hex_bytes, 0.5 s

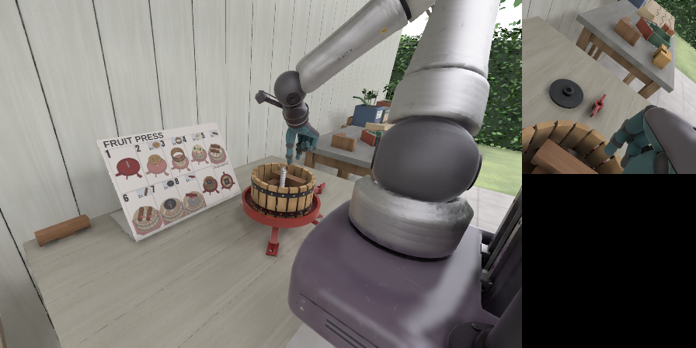R 115 244 685, -5 100 5, 60 -1 80, 21, tips 15 22 124, 15 72 125, 7 43 74, -10 40 65, -21 39 60. Base. Camera 1233, 2 41 91, 100 -6 0

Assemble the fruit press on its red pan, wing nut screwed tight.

C32431663826829561C83800800800800800800800800800800800800800800800800800800
